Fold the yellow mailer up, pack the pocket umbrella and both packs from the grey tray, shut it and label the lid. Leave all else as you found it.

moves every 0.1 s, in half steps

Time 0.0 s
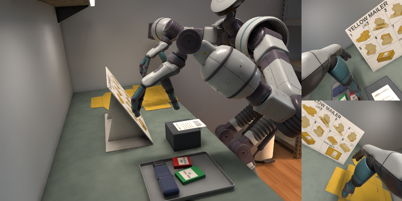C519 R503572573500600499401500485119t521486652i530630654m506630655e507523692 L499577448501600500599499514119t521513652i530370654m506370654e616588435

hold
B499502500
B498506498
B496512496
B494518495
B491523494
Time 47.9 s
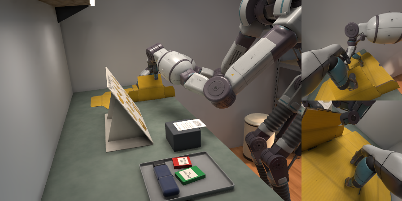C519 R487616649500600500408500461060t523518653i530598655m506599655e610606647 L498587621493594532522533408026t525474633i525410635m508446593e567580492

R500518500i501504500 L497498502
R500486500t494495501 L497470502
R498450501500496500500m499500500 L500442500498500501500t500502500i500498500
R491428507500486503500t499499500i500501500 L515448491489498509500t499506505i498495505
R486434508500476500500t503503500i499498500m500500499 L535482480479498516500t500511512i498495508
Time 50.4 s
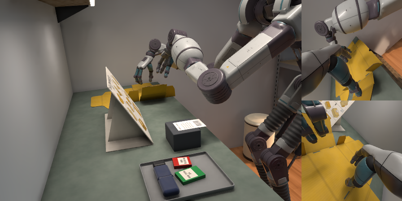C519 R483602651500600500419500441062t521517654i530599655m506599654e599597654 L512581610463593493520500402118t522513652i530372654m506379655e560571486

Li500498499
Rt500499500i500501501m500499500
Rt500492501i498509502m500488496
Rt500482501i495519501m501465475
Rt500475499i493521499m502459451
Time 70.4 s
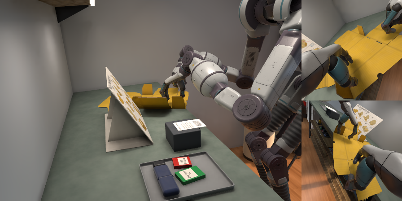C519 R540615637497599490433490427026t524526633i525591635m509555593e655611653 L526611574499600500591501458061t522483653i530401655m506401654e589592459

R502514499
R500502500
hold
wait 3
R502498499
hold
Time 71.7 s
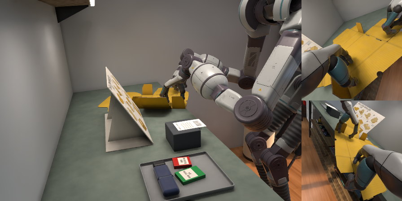C519 R541620637497599489432490427026t524526633i525591635m509555593e657611652 L524616574500600500591500458061t522483653i530401655m506401654e590593460

R500522497 L493534501
R498510491 L502524499i500499500
R495506484 L502524499
R492502481
R492502481 Lm499500500
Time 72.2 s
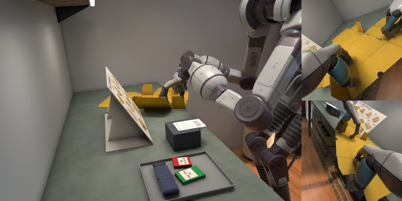C519 R541622634497599490432491427027t524525633i525591635m509555593e658612650 L524617574500600500591500458062t521484653i529402654m506401654e591593460

hold
R497500492 Li501498500
Lm500500501
Rt502503499
Li501498501
Lt501499501
Rt503504498
Lt502499501
Rt503505497 Lt502499500
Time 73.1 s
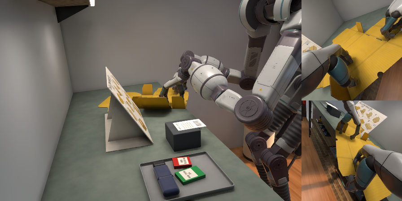C519 R541622633497599490432491427028t523524634i525591635m509555593e658612650 L524617574500600500591500458062t521483654i530401655m505401655e590593460

R495498494
R495496494t503505497e495504491
R494494492t504505497
R495494491 Li500497500m501499501
R495492491t504506497
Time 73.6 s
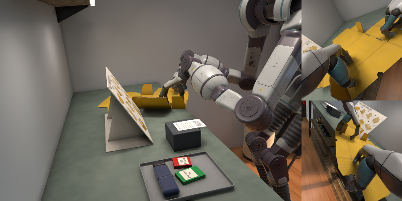C519 R541620633497599490432491427028t524525633i525591635m509555593e657612650 L524617574500600500591500458062t521484653i530401655m506401655e591593460

R495492491497502500500 Lm501499500
R494488489491502502500 Lt503498500
R496484488482502503500
R495480486474500505500t503506497 Li500498500
R493476485469500506500
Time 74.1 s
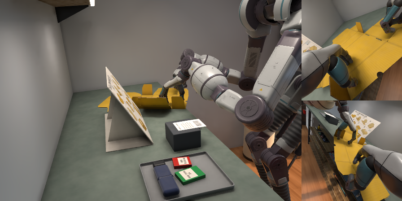C519 R540615632494597477433479429026t524526632i525591635m509555593e657613649 L524617574500600500591500458063t519483653i529400655m506400654e591593459

R492474481468502507500t503506498
R492472476468502507500e494516456 Lt505498501i501499500m500500501
R491472469474502505500t503504500e489516460 Lt506498501
R488474461e487510470 Lm499500501
R487476457t501501502e487506480
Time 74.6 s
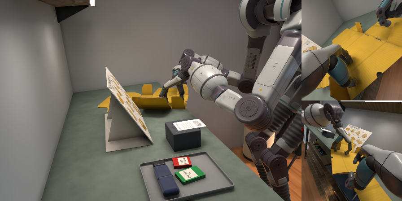C519 R539606625490591459434464434021t527531629i525591635m509555593e654616642 L524617574500600500590500457063t519483653i530399655m506401654e590593460

R486478453t500499504e485506481 Lt507499501i500501500
R486490450t499498504e489508476
R484510447t498496505
R483526445503502498500t498495505 Lt508499500
R484536447512506496500t498495503 Li500501500
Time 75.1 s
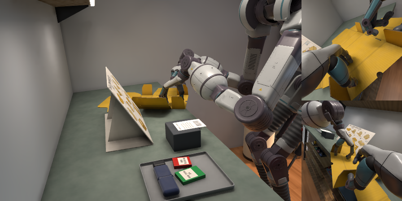C519 R536607613491592461433466435025t525527635i525591635m509555593e652617637 L524617574500600500590500457063t520484653i530400654m506401654e590593460

R486530453519510492500t498497501 Li500501500
R487530457523514490500t498497501e497506477 Lt509498500i500501500m499498500
R487532467523518490500t499499500 Lt509498501m499498501
R487540477523520490500e505504491 Li500502500
R490540487524518492500t500500499e513494523 Lt508497501m500498501
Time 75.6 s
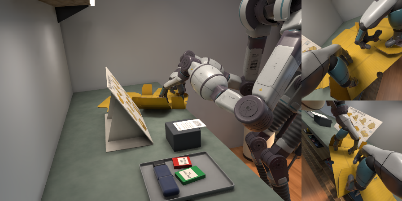C519 R533614605495597478423482439028t523524635i525591635m509555593e651618633 L524617574500600500590500457063t521484653i530400654m506401654e590593460

R494536495522514493500t500501499e511492534
R496528498518510497500t500501498e509494521
R498522497
R498502497504498499500
R498480501503494500500t501500500 Lt506498500
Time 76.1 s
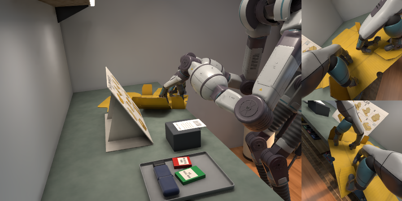C519 R533619605498600492419493442027t523526633i525591635m509555593e652617637 L524617574500600500590500457062t523483654i530401654m506401654e590593460

R501460507501490502500 Li499501500
R505448516498484501500
R508452527498482501500e474486538 Lt504498500
R509464541500482500500e483486541
R511478547500484500500
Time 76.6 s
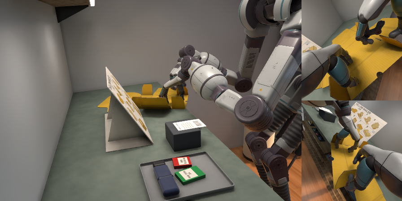C519 R535608611497600492427492432027t524526633i525591635m509555593e647614646 L524617574500600500590500457062t523483653i529401654m506401654e590593459

R511486547500484500500 Lt503498501i500501501
R508494537500488500500
Lt502498501
Lt502499500
Li501500500
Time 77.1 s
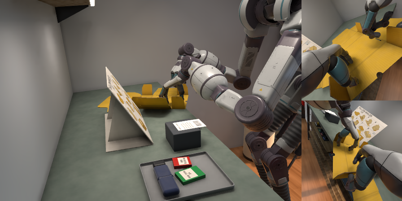C519 R537607616497600492432492427027t524526633i525591635m509555593e647612652 L524617574500600500590500457061t523483654i529402655m506401655e590593460

hold
Lt501499499i501499499
Lt501499500
R497504502
Lt501498500i500499500
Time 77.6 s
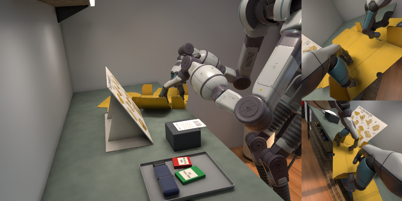C519 R537607617497600492432492427027t524526633i525591635m509555593e647612652 L524617574500600500591500458062t523483653i530401654m505400654e590593460

Lt500498500
hold
Lt500498501m501499501
hold
R497498500
R497476500 Lt499499500
R496454508 L502522499t499499500
R486454544e467486526 L500504500
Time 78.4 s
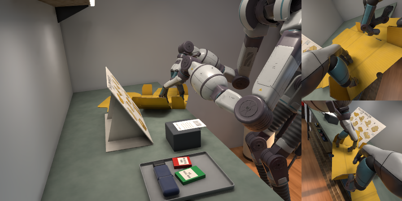C519 R536602617497600492432492427027t524526633i525591635m509555593e645611654 L524617574500600500591500458062t523483653i530401654m506400654e590593460

R473470582497500500500e470482536 L496486501
R467484607e475476542 L488468504t499500500
R469490613e478472547 L481456505m500501500
R470492612e479472544 L471462508t500501500
R471500609e480472543 L461476508
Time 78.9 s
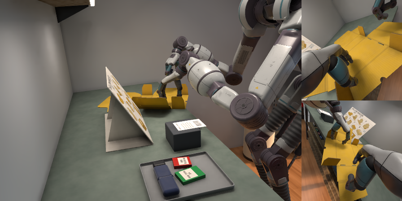C519 R529597641497599490432491427027t524525633i525591635m509555593e638605664 L520610575500600500591500458062t522482653i530401654m506400655e586591462

R469512607500500500500e484474538 L453490511
R470530602e491480530 L450500511
R474558581e501492514 L451510512
R480582556e510502500 L455514510
R488582527e516510488 L466516509
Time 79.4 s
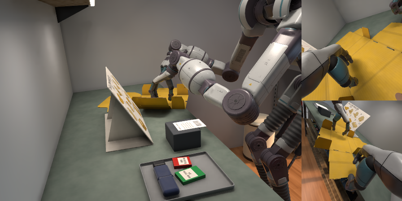C519 R522607663498599489432491427027t524525633i525591635m509555593e636601670 L508610578500600500591500458062t522483653i530401654m506400655e580588467

R496566508 L480518503
R500538497501502502500 L493514501
hold
R500502497
hold
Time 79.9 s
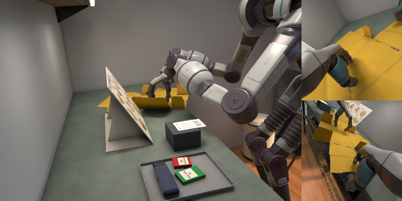C519 R522616664497599490432491428027t524525633i525591635m509555593e638603668 L505612578500600500591500458062t522483653i530401654m506400655e580588467

L500502500
hold
R500500500
R502498499
hold
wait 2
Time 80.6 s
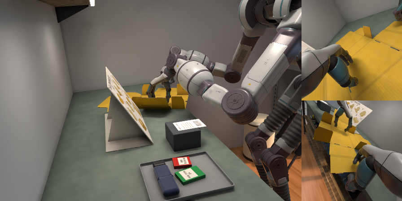C519 R522616664497599490432491428027t524525633i525591635m509555593e639603668 L505612578500600500591500458062t522483653i530401654m506400655e580588467

R499516493 L499516496
R497530487 L497532492
R497534487 L497542492e511506491
R497522492 L498534497
R497510490 L502524499m499500500
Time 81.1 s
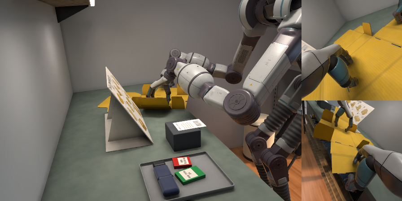C519 R522621662497599490432491428027t524525633i525591635m509555593e639604666 L505617577500600500591500458062t522484653i530401654m506401655e581589466

R495506484 L502524499
R492502481
R492502481
R495502486 L500524497
R495502491t501502500
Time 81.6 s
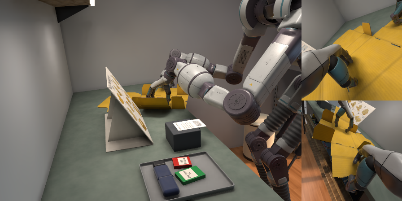C519 R521621659497599490432491428028t522524634i525591635m509555593e639605665 L505617578500600500591500457062t521483653i530401654m505401654e581589466

hold
Rt502503499
Rt503504499 Li500500501
hold
Rt503505498 Lm501499501
R495504491
R494502489t504505498
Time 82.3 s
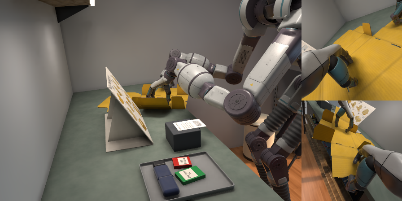C519 R521621659497599490432491427028t523524634i525591635m509555593e639605665 L505617577500600500591500458062t521484653i530401655m506401655e582589466

R494500489t504506498 Lm500499500
R494498489t504506497 Li500499500
R496496488
R496494488t505507497 Lt502499501
R496492488497500500500t505507497
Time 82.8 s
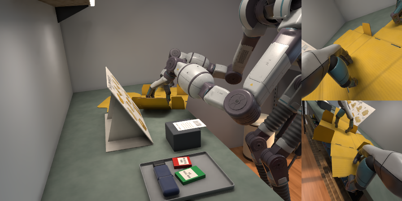C519 R521620658497599490432491427028t523524634i525591635m509555593e639605665 L505617577500600500591500458062t520484653i529401655m506401654e582589466

R495490486
R495488486491500502500t505508496 Lt503499500
R493484488482502503500t506508496e494512479 Li501498500
R493480488474502505500e492516473 Lt505498500
R493476485469502506500e491516469
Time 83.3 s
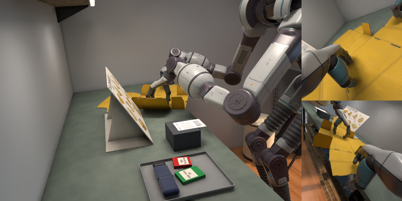C519 R521614657494597477433479429026t524526631i525591635m509555593e637605663 L505617577500600500591500458063t519484653i529401655m506400654e581589466

R492474481468502507500t505507498
R490472475468502507500 Lt506498501
R490472467474502505500t503504501
R487468464t500499503 Li501499500
R492462481t496495503 Lt506498500
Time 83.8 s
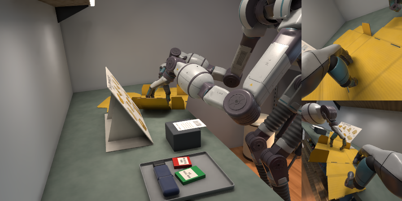C519 R519605649490591459434463435021t528531632i525591635m509555593e634608657 L505617577500600500590500457063t520484653i530401654m506400654e581589466

R498462504t496495502 Lt506498500m500500501
R502472519t497496501
Lt507498500
hold
R497504500 Lm499500500
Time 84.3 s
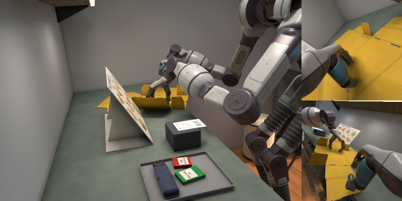C519 R519601651490591459434463435026t524526633i525591635m509555593e633607659 L505617577500600500590500457063t520484653i530401654m506401654e581589466

hold
Lt507497500i500499500
Lt507497501
R497504502 Lt508497501m500500501
R495504504
Lt508497501
hold
Lm500500501
Lt508496500i499500501
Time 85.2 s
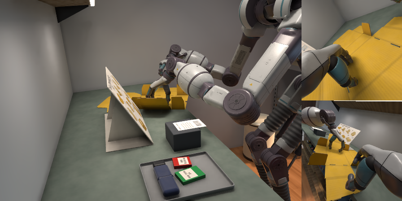C519 R519601652490591459434463435026t524526633i525591635m509555593e633607659 L505617577500600499590500457063t521484654i530400654m506401654e581588466

R498506504
R502522519506500498500 L505526506
R504542535513500497500e511496514 L505526509
R506556541516500495500e515494516 L504526512
R504560538516500495500e515496513 L504526512
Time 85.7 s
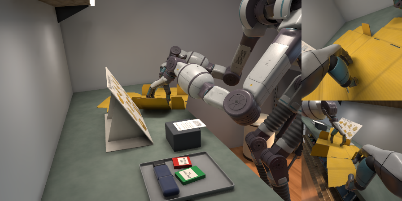C519 R520609658492594466433470432026t524526633i525591635m509555593e635606661 L505617578500600500590500457061t522483653i529401655m505401655e581589466

R502562529518500497500e517496512 L505526514t506497500
R502566522518500497500e518498507 L504526512i501499499m501499500
R501556512518500497500e515498503 Li502499499
R498542504516500495500e510498503 Lt505498500
R497524500513500497500 L504524505
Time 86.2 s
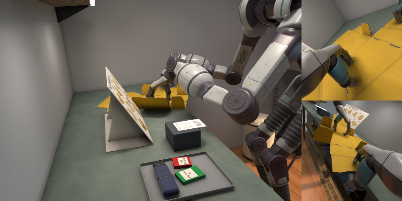C519 R521622662495598480432482429026t524526633i525591635m509555593e639605663 L505617579500600500590500457062t523483653i530401654m506402654e581589468

Lt504497501m501498501
hold
Li500500501
Lm500498501
R495502496496500501500 Lt504498500
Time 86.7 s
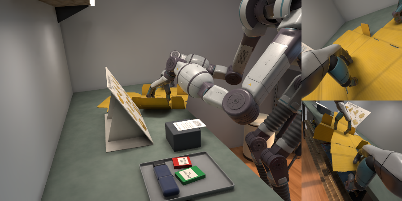C519 R521622662495598482432483428026t524526633i525591635m509555593e639605663 L505617579500600500590500457061t522482654i530401655m506401655e581589468

R491502489487498503500
R491502482486498501500 Lt504499500
R491502479
R492502481497500500500
R493502485 Lm500497500
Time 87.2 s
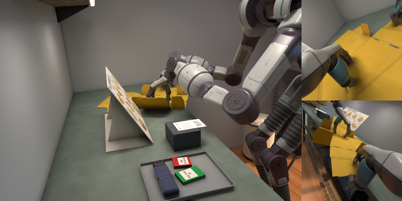C519 R520622658494597475433477429028t523525634i525591635m509555593e638606661 L505617579500600500590500457061t521483653i530401655m506401655e581589468

R494502489
R494500489t502502499
R495496491 Lt505499500
R495492491t503503499
R495490491t504504499 Lm499500500
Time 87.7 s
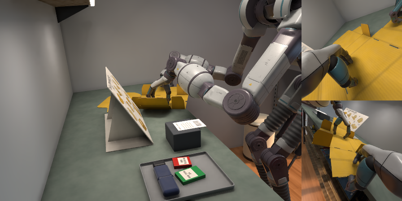C519 R520620658494597475433477429028t522524634i525591635m509555593e637606661 L505617579500600500590500457063t521483653i529401655m506399654e581589468

R494488489498502501500 Li501499500
R494488489496502501500t504504498
R494488489493500501500t504505498 Lt506499501m500501501
R494494489 Li501499500
R494500489t504505499
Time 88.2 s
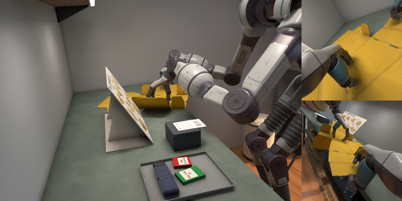C519 R520616657494596472434475429027t524525633i525591635m509555593e636606662 L505617579500600500590500457063t521483653i530401655m505400655e581589468

hold
Lm501501501
hold
R497506490498502501500 Lm501502500
R496496485494502502500t503505500 Li499500500
R494484482487502503500
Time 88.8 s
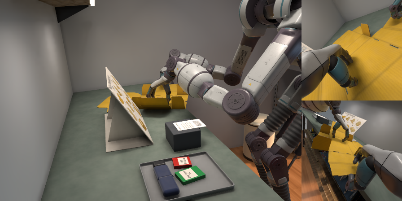C519 R520616657493595471434474430027t524526632i525591635m509555593e636606661 L505617579500600499590500457063t521483653i530400655m506400655e581589468

R493472478482502503500e487512477 Li499501500
R492470473478500504500
R490470467t503504501 Li500501500
R489468470493502501500 Lt506499500
R497464492t500501501
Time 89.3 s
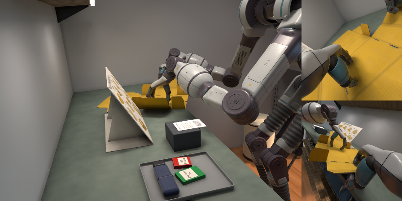C519 R518607650491591459434463434023t527529633i525591635m509555593e633608657 L505617579500600500590500457063t521484653i530400654m506401654e581589468

R502468516t500500501
R505500536503500500500t499499500 Lt506498500
R506536546506500498500 Li500501500m499502500
R505566542508500497500t499499500
R502570532508500497500t499499500e513502500 Lm499502501
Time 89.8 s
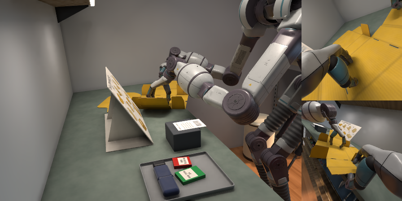C519 R519609658491592462434466433024t526528634i525591635m509555593e635606661 L505617579500600500590500457063t521484653i530400654m506401654e581589468

R501562517509500498500t498498500 Lt506498501
R498546507509500498500 Lm500501501
R497526502
R498512501
hold
